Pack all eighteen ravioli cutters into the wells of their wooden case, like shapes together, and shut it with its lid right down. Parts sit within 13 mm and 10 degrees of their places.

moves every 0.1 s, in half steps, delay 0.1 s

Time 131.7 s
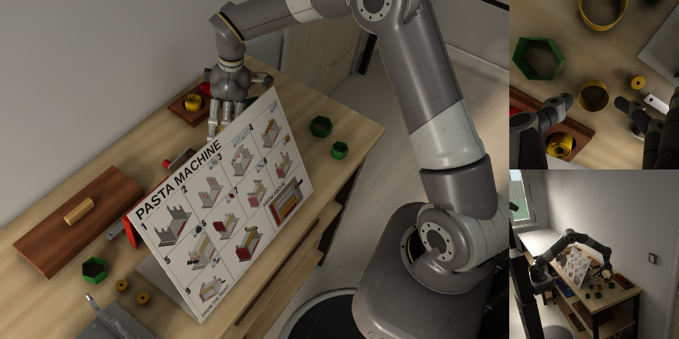C552 R496716460500600496488496401064t500455675i530620661m500542678r470621660e558593409

R500508500r500501499
Rr500501499
hold
hold
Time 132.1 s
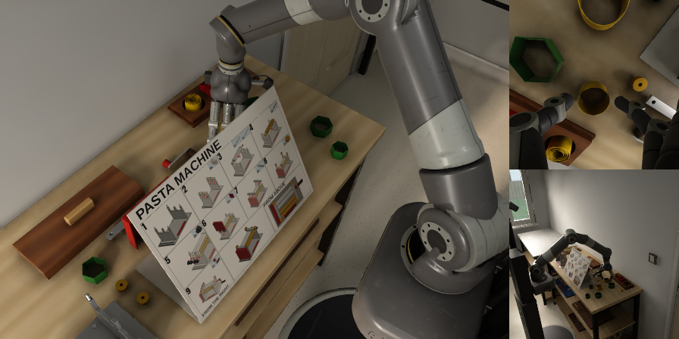C552 R496718460500600496488496401065t500455676i530625657m500543679r470623659e558593409

Rt500504500m500495499
Rt500507501m500493500
Rt500502500i500497502m500496499r500500499
Rt500502500i500500499m500497500r500502498
Rt500505500i500501499m500495500
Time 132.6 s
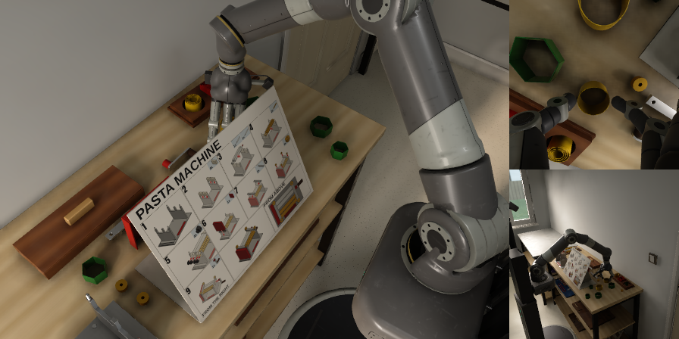C552 R496718460500600496488496401055t500459676i530623658m500538678r470622660e558593409

Rt500505500
Rt500505500m500495500
Rt500501500i500499501m500498500
R500498500i500496504m500497499r500501499
R500486500i500494505r500499501
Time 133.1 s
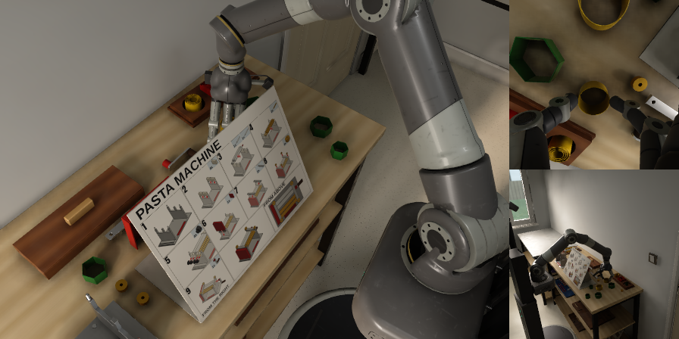C552 R496718460500600496488496401049t500462676i530625657m500535678r470622659e558593409

R500472500t500502499i500493506m500496499
R500454500t500503499i500497503r500499501
R498444501i500496503
R492446505500502500500
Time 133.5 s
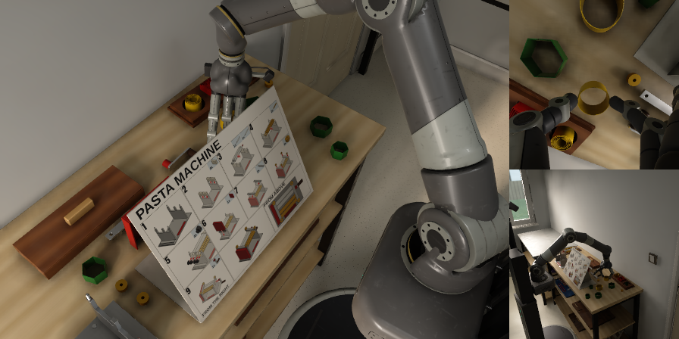C552 R496710460500600497488497401049t500462676i530619662m500534678r470621661e560591407

R481456514500506500500i500498501r500499501
R465470524500510500500i500499501
R451482535500514500500
R437488546500518500500
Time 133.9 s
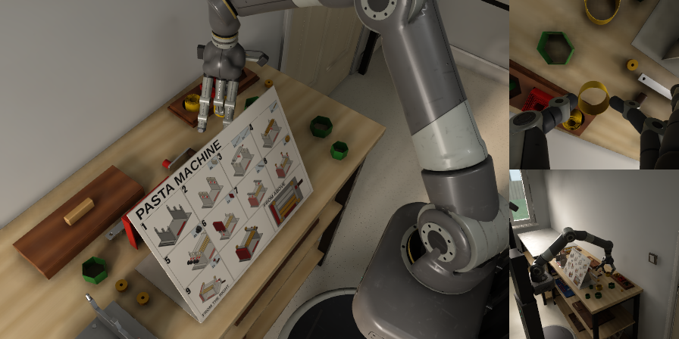C552 R490702464499600497482497402049t500462676i530616664m500534678r470620661e559590406

R430492553500520500500
R432496549500520500500
R442500543500516500500i500501499
R456510532501512502500
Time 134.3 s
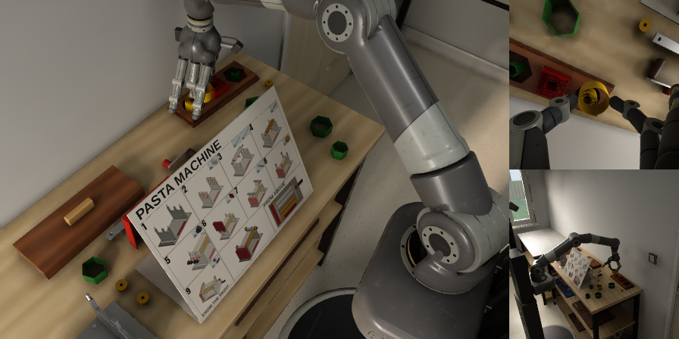C552 R476700475499600496467496406049t500462676i530616665m500534678r470620662e547604412

R472522522503508501500
R484528512i500499500
R492528505501502502500
R498516501
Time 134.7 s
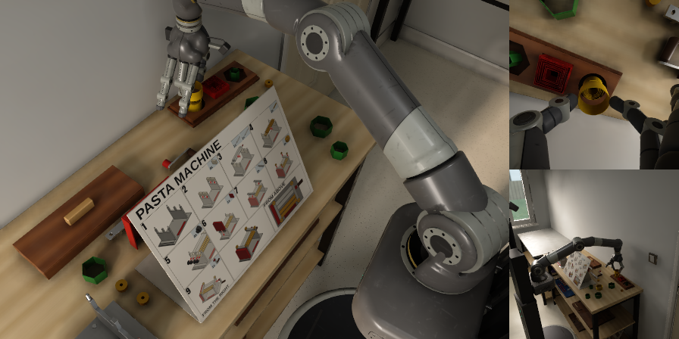C552 R470705479499600496463496407049t500462676i530616664m500534678r470620662e540616414

hold
hold
R500500500
hold
R500504500
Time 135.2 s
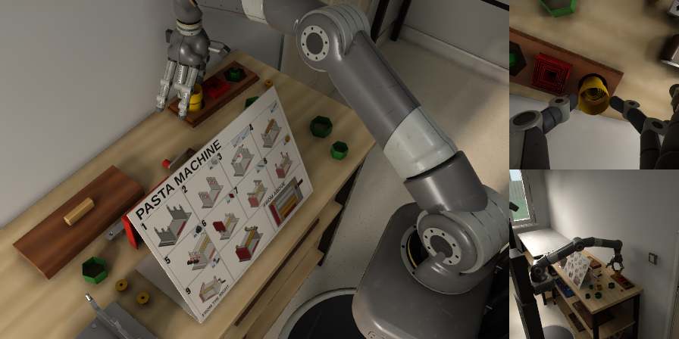C552 R470706479499600497462496407049t500462676i530615664m500534678r470620662e540616415

R500508500
R500512500
R500512500
R500514500
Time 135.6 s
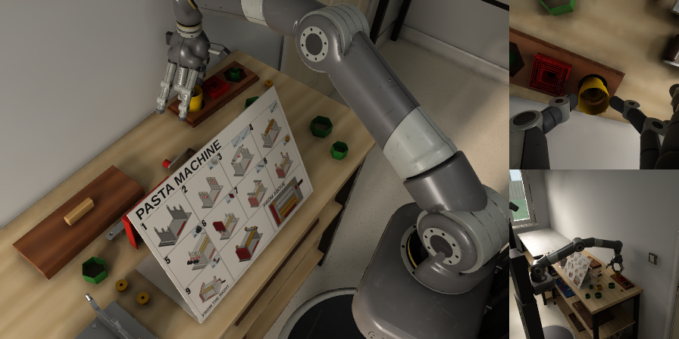C552 R470708479499600497462496407049t500462676i530615664m500534678r470620662e540617415

R500516500
R500518500
R503520501
R503522501
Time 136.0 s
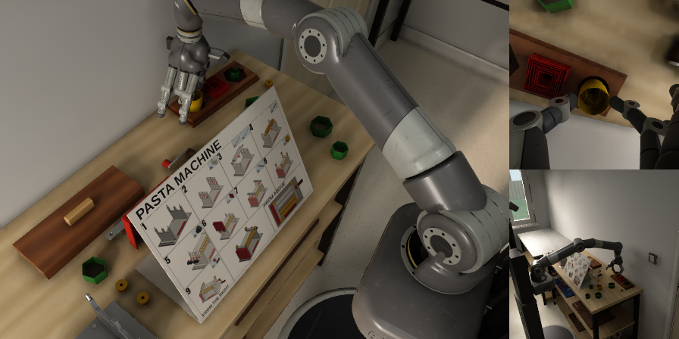C552 R470712479499600497462496407049t500462676i530615664m500534678r470620662e540618416

R500520500
R500514500
R500508500
R500504500
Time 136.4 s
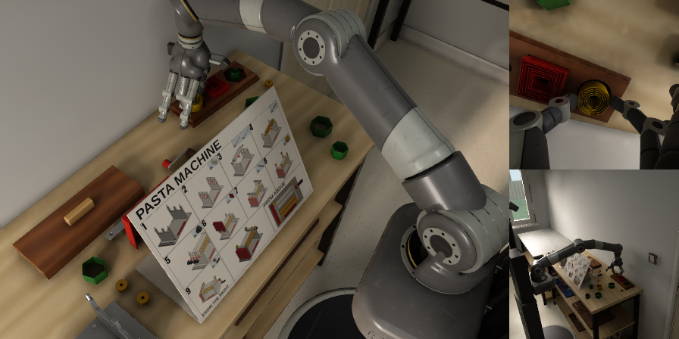C552 R470716479499600497462496407049t500462676i530615664m500534678r470620662e540620416

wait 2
Rt500502500m500497500
R500498500t500501500m500499500
Rt500499500m500501500
Rt500498500m500502500
Rt500496500m500503500
Rt500495500m500504500
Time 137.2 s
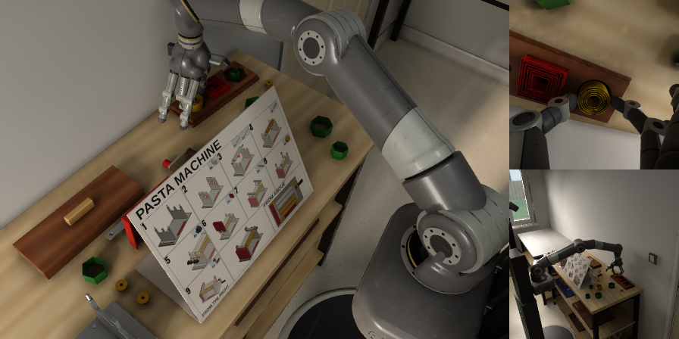C552 R470716479499600497462496407051t500461676i530615664m500536678r470620662e540620416

Ri500505497m500505500r500502498
Ri500507495r500504497
Ri500507495r500504496
Ri500504496r500505496
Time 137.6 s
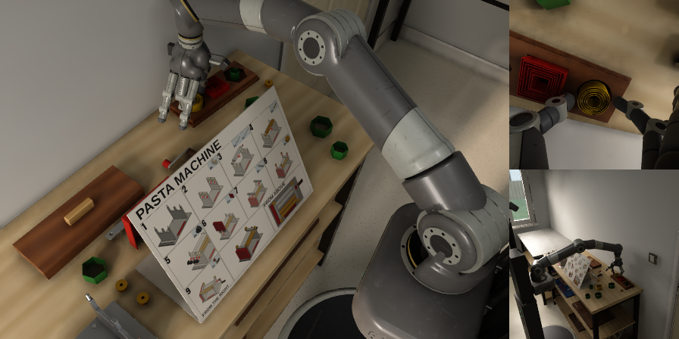C552 R470716479499600497462496407060t500457676i530620661m500541678r470621661e540620416

R500498500i500503497
R500486500
R502472499i500505496
R505458497i500505496
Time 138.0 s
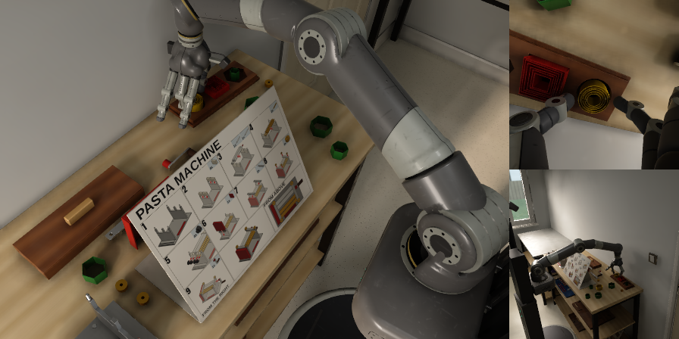C552 R470714480498600497462496407061t500457676i530620661m500541678r470625657e540620416

R511452495
R525460491501500502500
R542476481504500502500
R561486474505500504500
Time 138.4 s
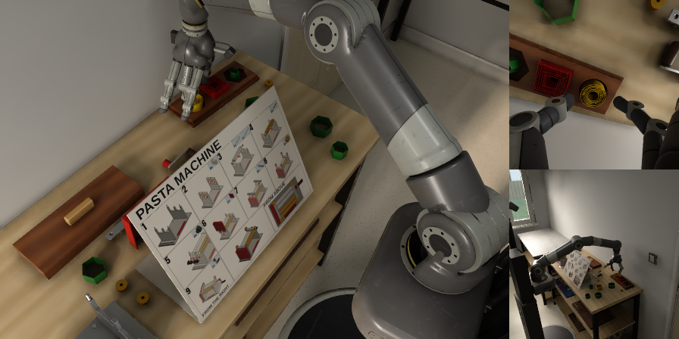C552 R474705478498600498462497407061t500457676i530624657m500541678r470625657e544612414

R574492468505500504500
R584498464503500505500
R589500461502500503500
R592500462502500503500
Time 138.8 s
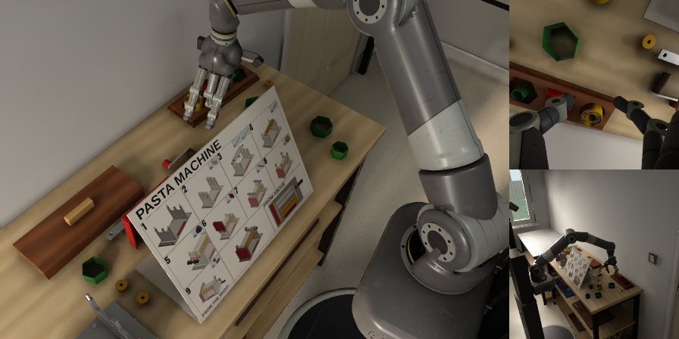C552 R491704471494600502462499407061t500457676i530625657m500541678r470625657e557593409

R592502462503500505500
R591502460505500504500
R591502460504500502500
R586506463502500503500
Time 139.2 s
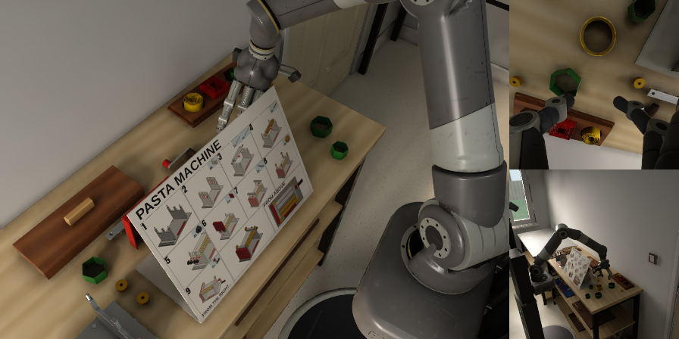C552 R511704462490599506463502407061t500457676i530625657m500541678r470625657e571580400

R580510469502500503500
R564516474502500503500
R546522479502502503500
R526528489
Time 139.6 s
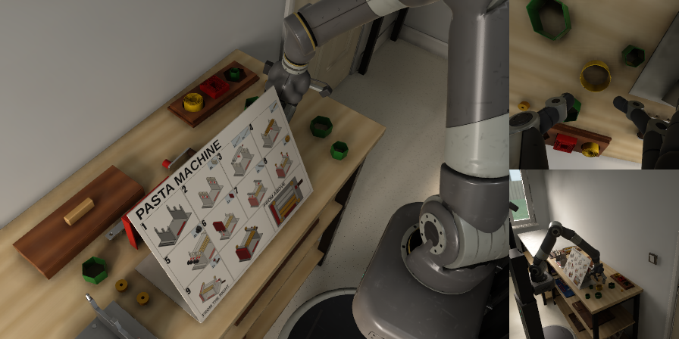C552 R527707455487599509462503407061t500457676i530625657m500541678r470625657e581572393

R514530496
R504520500
hold
R499500498
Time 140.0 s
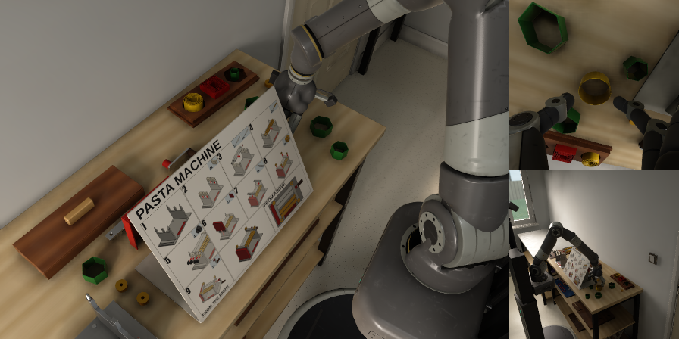C552 R530712454487599509462503408061t500457676i530625657m500541678r470625657e582573394

hold
R500502500t500497500m500503500
R502508499502498499500t500494500m500506500
R502516499t500495500m500505500
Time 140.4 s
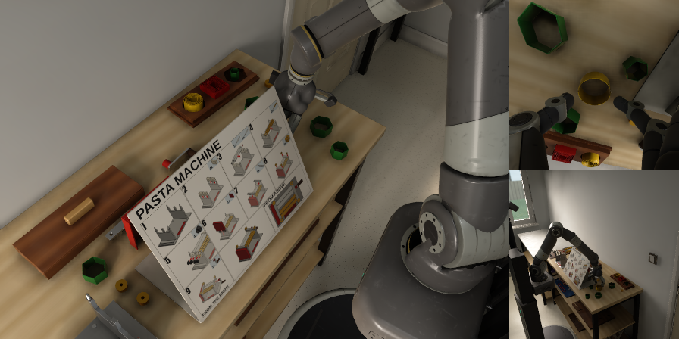C552 R530712454487599509462503408061t500456676i530625657m500541678r470625657e582573394

R499522498
R500522500
R500518500
R500514500
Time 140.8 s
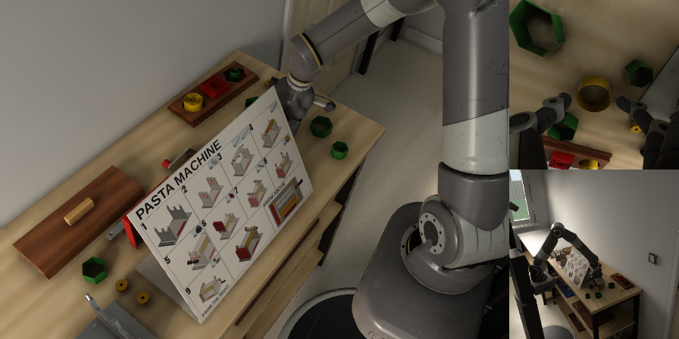C552 R530717454487599509462504407070t500452676i530625657m500546678r470625657e580575396

R500508500
hold
hold
hold
Rt500503500m500497500
